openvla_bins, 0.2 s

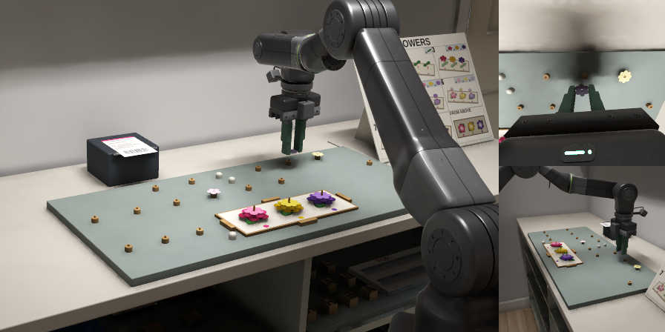R 95 -41 1707, -5 94 34, 77 -18 61, 25. Base. Camera 597, 5 -94 -34

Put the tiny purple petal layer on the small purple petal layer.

135 133 97 129 113 123 52 128 128 128
